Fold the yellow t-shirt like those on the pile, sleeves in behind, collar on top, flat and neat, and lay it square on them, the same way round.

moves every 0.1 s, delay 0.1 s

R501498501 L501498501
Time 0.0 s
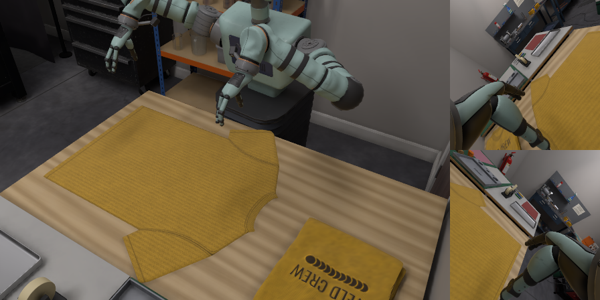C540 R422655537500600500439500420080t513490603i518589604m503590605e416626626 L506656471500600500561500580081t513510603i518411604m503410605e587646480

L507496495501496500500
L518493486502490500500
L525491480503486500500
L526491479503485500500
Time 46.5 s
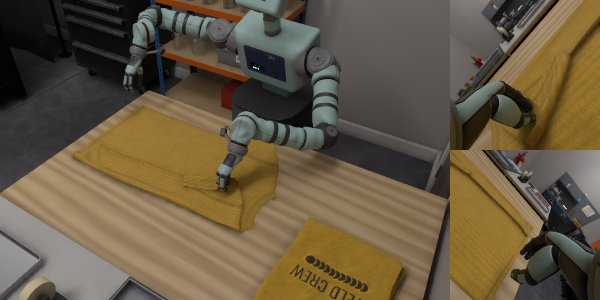C540 R419699574500600500448500414030t513518604i517561605m503561605e429667668 L503726471500600500552500586007t513470605i517451605m503451605e586703505

L506499511
L506498511
L506498511
L506499511
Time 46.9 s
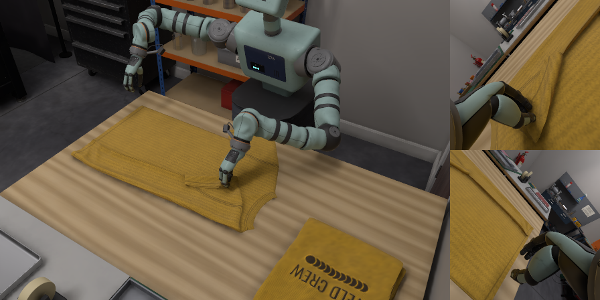C540 R419699574500600500448500414030t513518604i517561605m503561605e429667668 L505726476500600500552500586007t513470605i517451605m503451605e589704505

L506499511
L506498511
L505498511
L505499510
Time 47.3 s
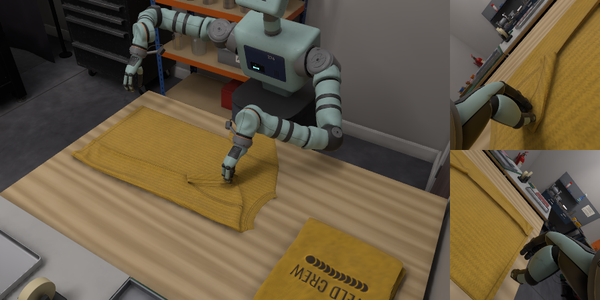C540 R419699574500600500448500414030t513518604i517561605m503561605e429667668 L507726481500600500552500586007t513470605i517451605m503451605e591705505

L504499506
hold
hold
hold
hold
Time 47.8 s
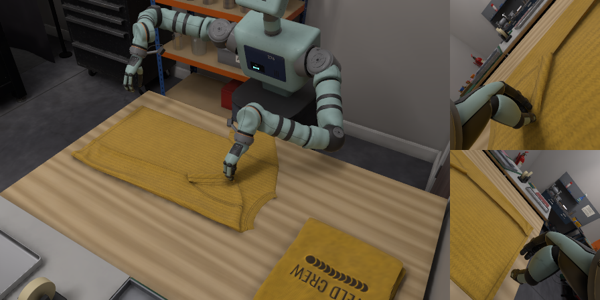C540 R419699574500600500448500414030t513518604i517561605m503561605e429667668 L508726483500600500552500586007t513470605i517451605m503451605e592705506

L502499505
L502499510
L502499512
L503499512
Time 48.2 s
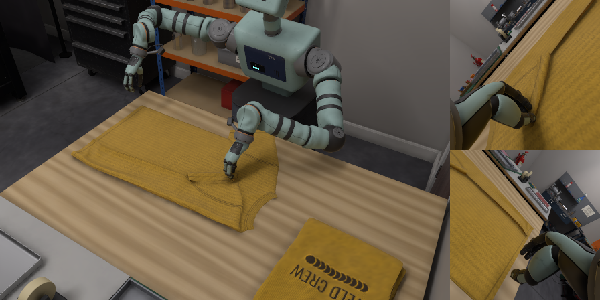C540 R419699574500600500448500414030t513518604i517561605m503561605e429667668 L508726486500600500552500586007t513470605i517451605m503451605e592706506

L503499513
L502498513
L502498513
L502498513
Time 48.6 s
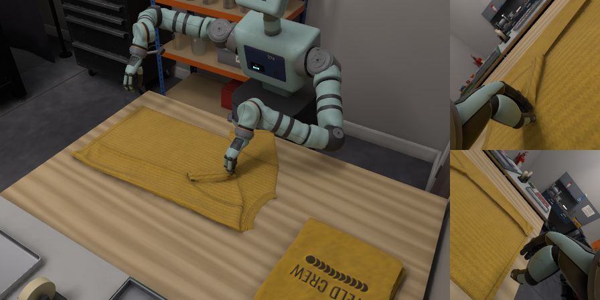C540 R419699574500600500448500414030t513518604i517561605m503561605e429667668 L509726491500600500552500586007t513470605i517451605m503451605e592706506

L503499513
L503499513
L503498513
L502498513
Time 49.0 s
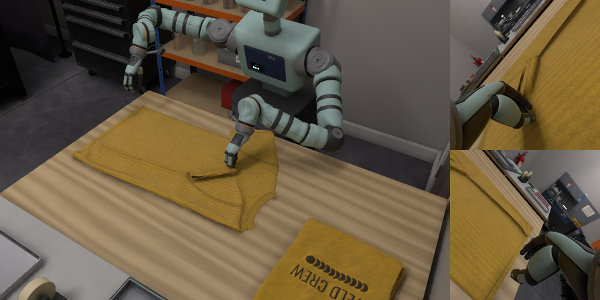C540 R419699574500600500448500414030t513518604i517561605m503561605e429667668 L509727497500600500552500586007t513470605i517451605m503451605e592707506

L502498512
L503498512
L503496511
L503492508
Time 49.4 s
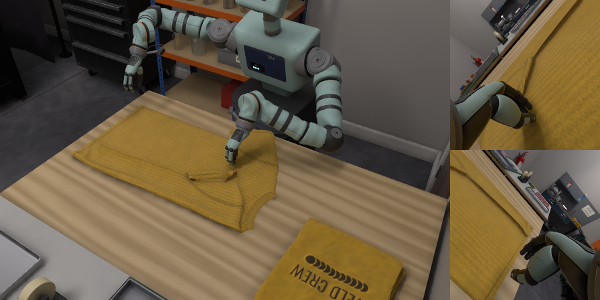C540 R419699574500600500448500414030t513518604i517561605m503561605e429667668 L510726502500600500552500586007t513470605i517451605m503451605e592706506

L503487506
L503482504
L502477502
L501475500
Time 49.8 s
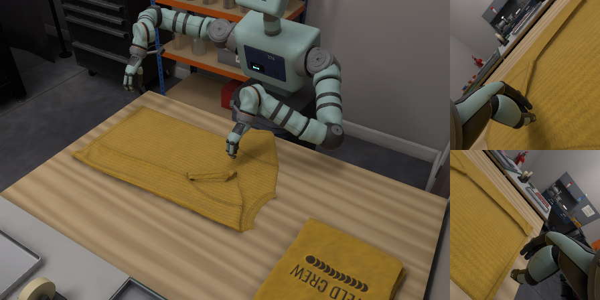C540 R419699574500600500448500414030t513518604i517561605m503561605e429667668 L511720504500600500552500586007t513470605i517451605m503451605e591703505

L500475498
L498477497
L499485498
hold
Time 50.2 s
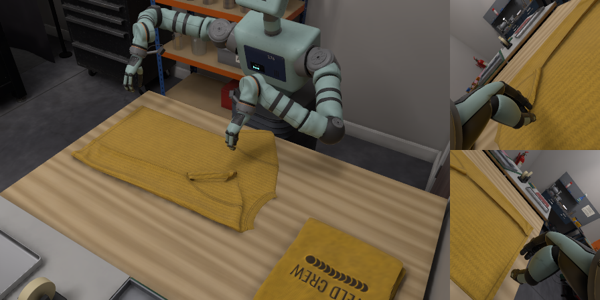C540 R419699574500600500448500414030t513518604i517561605m503561605e429667668 L510711503500600500552500586007t513470605i517451605m503451605e589695502

hold
hold
R501499500 L501500501
hold
R501500501e500499498 L501499500e500504506
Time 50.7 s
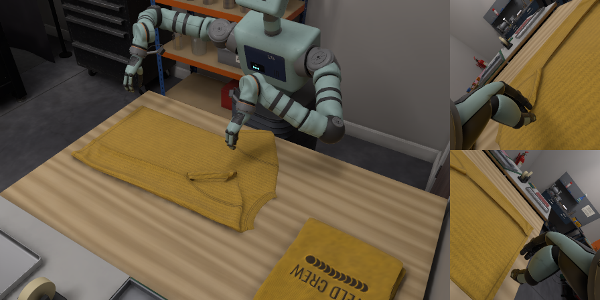C540 R419699574500600500448500414030t513518604i517561605m503561605e429667668 L510711503500600500552500586007t513470605i517451605m503451605e589694502

Re501496499 L501499500e502502509
Re501495498 Le504500511
Re501496497 Le504500512
Re501494497 Le505497513
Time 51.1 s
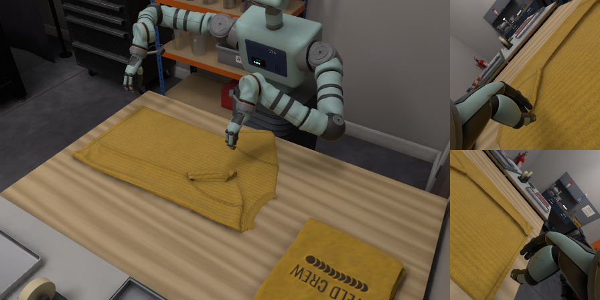C540 R419699574500600500448500414030t513518604i517561605m503561605e429665668 L510710503500600500552500586007t513470605i517451605m503451605e590693505

Re502494497 L501501500e506495513
Re503494498 Le506493513
Re503493498 Le506491513
Re503493498 Le506489513
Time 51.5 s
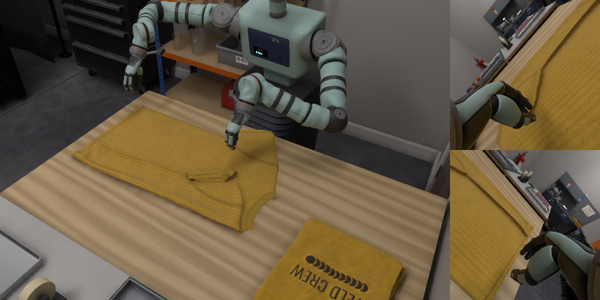C540 R419699574500600500448500414030t513518604i517561605m503561605e431661669 L510711503500600500552500586007t513470605i517451605m503451605e592691510

Re504493497 Le505488512
Re504493497 Le505488512
R501498500e504494497 L501498501e504488511
Re504494498 Le503488509
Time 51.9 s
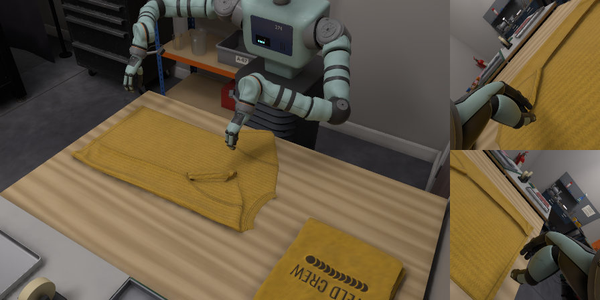C540 R419699574500600500448500414030t513518604i517561605m503561605e432657669 L510711503500600500552500586007t513470605i517451605m503451605e595685516

Re503495498 Le502490507
R502498500e502497498 L501498500e502492505
Re502498498 Le501494504
R501497500
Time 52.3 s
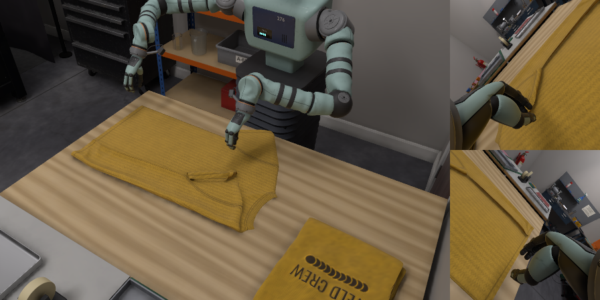C540 R419699574500600500448500414030t513518604i517561605m503561605e434654669 L510711503500600500552500586007t513470605i517451605m503451605e596680519

hold
hold
hold
hold
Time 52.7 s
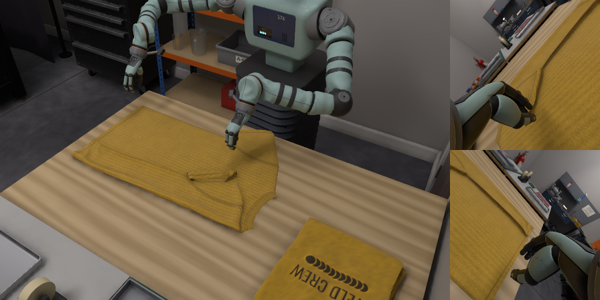C540 R419699574500600500448500414030t513518604i517561605m503561605e434654668 L510711503500600500552500586007t513470605i517451605m503451605e596680520

R501498501t500499500i500501500m500501500 L503497502
R501501502t500496500i500504500m500504500 L507497506t500506500i500494500m500494500
R501505503 L512498511t500511500i500489500m500489500
R501508504 L516498515t500512500i500488500m500488500
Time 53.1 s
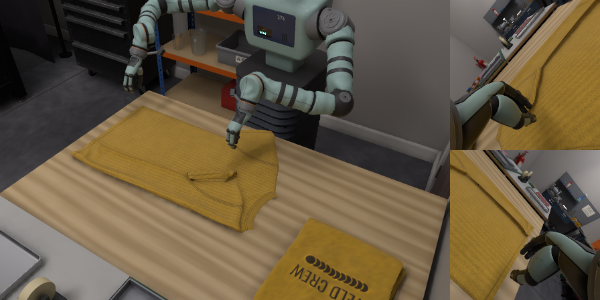C540 R419700574500600500448500414034t512516604i517563605m503563605e434654669 L511710505500600500552500586013t513473605i517448605m503448605e597680520

R500510504 L519498517t500509500
R500512504 L521499519
R501513504 L522500521
R500514503 L523501522
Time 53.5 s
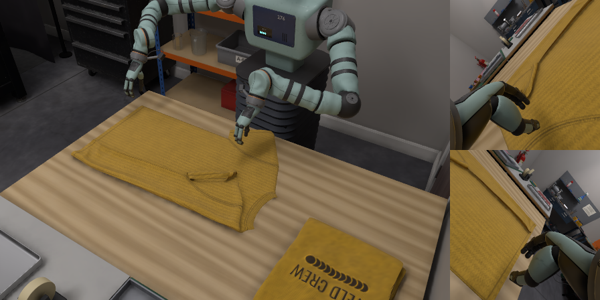C540 R418706576500600500448500414038t512514604i517565605m503565605e435656670 L519711513500600500552500586033t513483605i518438605m503438605e603682520

R500515504 L524502523
R501515503 L524504523
R501515503 L524506522
R501515503 L523508522
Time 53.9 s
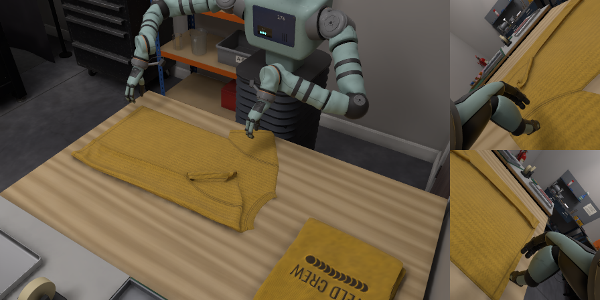C540 R418713577500600500448500414038t512514604i517565605m503565605e436660671 L529713523499600500552501586033t513484605i518438605m503438605e611684522

R501514502 L521510520
R501513502 L518513517
R501511501 L515515514
R501510501 L511515511
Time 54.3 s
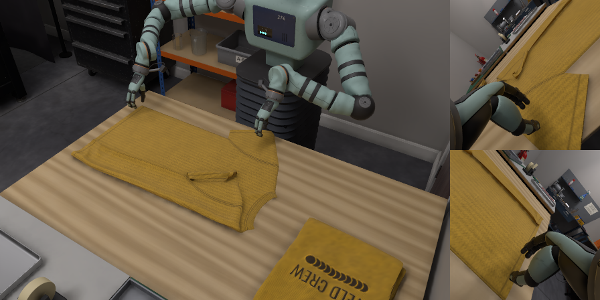C540 R418720578500600500448500414038t512514604i517565605m503565605e436663671 L537718532500600500552500586033t513484605i518438605m503438605e618688526

R501508501 L507514507
L503508504
R501499500
L501499500
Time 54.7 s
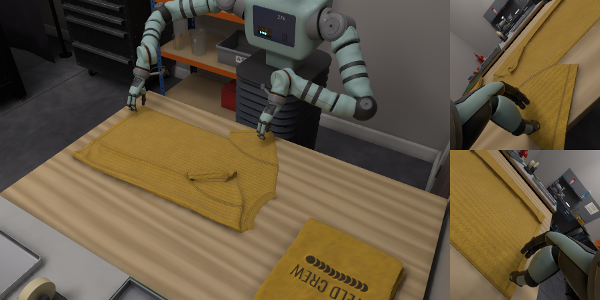C540 R418723578500600500448500414038t512514604i517565605m503565605e437665671 L539723535500600500552500586033t513484605i518438605m503438605e621691529

hold
R501499501
R502503504 L503502504
R503507506 L505505508
R503508506 L504505508
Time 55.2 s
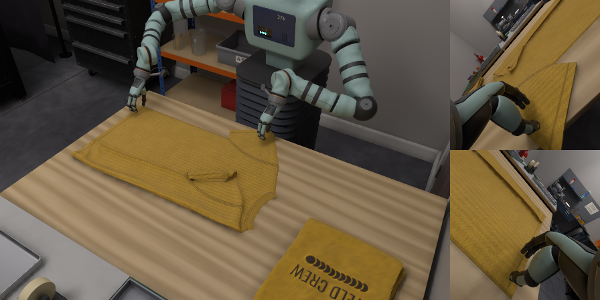C540 R418725579500600500448500414038t512514604i517565605m503565605e437666671 L540724536500600500552500586033t513484605i518438605m503438605e622691529

R502505506 L503504506
L503501504
R501500501
R501501500
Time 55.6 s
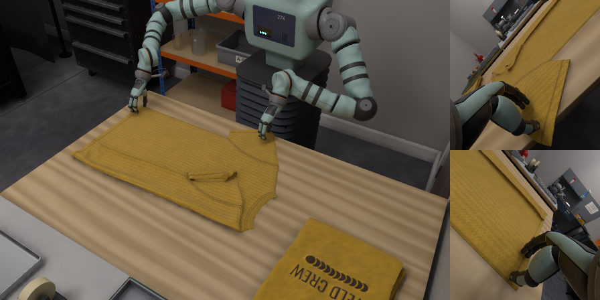C540 R418727581500600500448500414038t512514604i517565605m503565605e438667673 L541726538500600500552500586033t513484605i518438605m503438605e623693531

R501502500 L500500500
R501502501
R501501501
R501502501 L501500500
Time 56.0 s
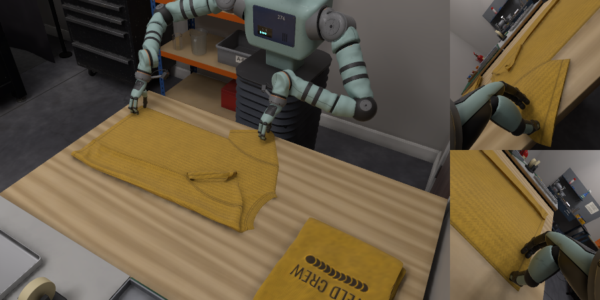C540 R418728581500600500448500414038t512514604i517565605m503565605e438667673 L541726538500600500552500586033t513484605i518438605m503438605e623693531

hold
R501501501
Ri501500500 L500500500
hold
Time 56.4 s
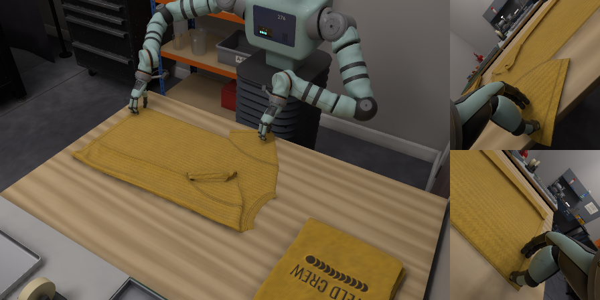C540 R418728581499600499448499414038t512514604i517565605m503565605e438668673 L541727538500600500552500586033t513484605i518438605m503438605e623693531

Rm500499500 L501500501
Rm500499501
R501502501
L500500500
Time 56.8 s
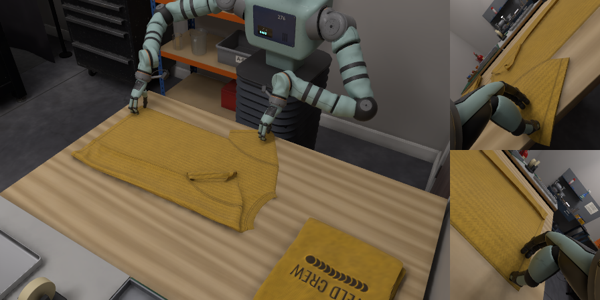C540 R418728580499600499448499414038t512514604i518564605m503565605e438668673 L541727538500600500552500586033t513484605i518438605m503438605e623693531

R501501501t501499501m501500501
Ri500500501
L501499501
R501502501
Ri500501500 L501499500
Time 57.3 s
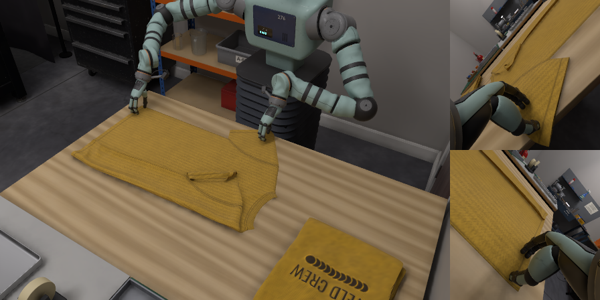C540 R418728580499600499448499414037t513514605i518564606m504564606e438668673 L541728538500600500552500586033t513484605i518438605m503438605e623693532

hold
Rm500501500 L500499500
Rt500500499
Rm499501500
hold
Ri500501500 L500500500
L500501500
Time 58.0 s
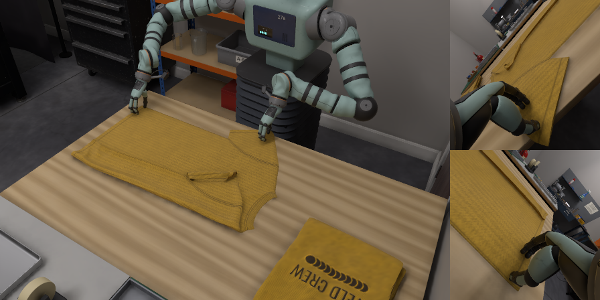C540 R418728580499600499448499414038t513514604i518564606m503564605e438668673 L541728538500600500552500586033t513484605i518438605m503438605e623693532

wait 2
L501500501i500499500
Lm500499500
Ri500502500
Rm500501501 L500501500
hold
Rt501500501 Lm501499501
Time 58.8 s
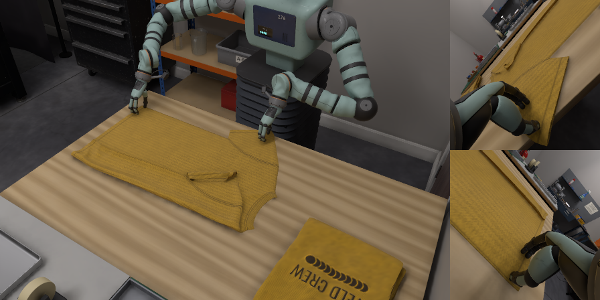C540 R418728580499600499448499414038t513514604i517565605m503565605e438668673 L541728538500600500552500586034t513484605i518438605m503438605e623693532

hold
Rt500502500i500498500m500498500 Lt500497500i500502501m500502501
R500502500t500505500i500495500m500495500 L500500500t500494500i500504500m500505500
R499502499 L499500499i500505500
R499501499t500505500i500495500m500495500 L499501498t500495500i500507500m500505500
R499502499t500505500i500495500m500495500 L499501498t500495500m500505500
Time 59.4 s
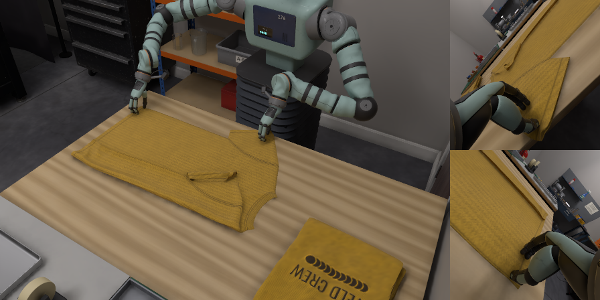C540 R418728580500600499448499414032t513517605i517562605m503561605e438668672 L541728537500600500552500586027t513480605i517441605m504441605e623693531

R499502499t500505500i500495500m500495500 L499500498t500495500i500506500m500505500
R499502499t500505500i500495500m500495500 L499500498t500495500i500507500m500505500
R499502498t500505500i500495500m500495500 L499501498t500494500i500507500m500505500
R499502498t500505500i500495500m500495500 L499501498t500494500i500507500m500505500
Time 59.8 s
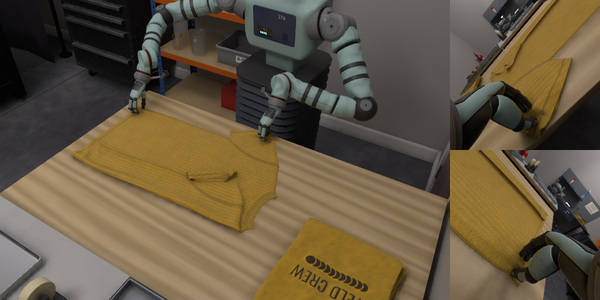C540 R418728579500600499448499414023t513521605i517557605m503556605e438668671 L540728536500600500552500586016t513476605i518447606m504447605e622693531

R499502499t500506500i500495500m500495500 L499501498t500494499i500508499m500505500
R499502499t500506499i500495500m500495500 L499501498t500493499i500508499m500505500
R499502498t500507499i500495500m500495500 L499501498i500507499m500505500
R499502498t500506500i500494500m500495500 L499500498t500495500i500506498m500505500
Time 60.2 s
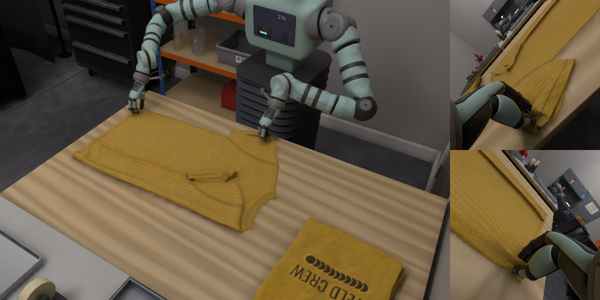C540 R417728578500600500448499414012t513526605i517551605m503550605e438668670 L539728535500600500552500586003t513470605i518455606m504453605e622692531

R499502499t500505500i500495500m500495500 Lt500497500m500505500
R499502499t500505500i500494500m500495500 L500501500t500499500i500504499m500506500
Rt500507499i500494499m500495500 Lt500498499m500506499
Rt500503499i500494498m500495500 Lt501484495i499507497m500504497
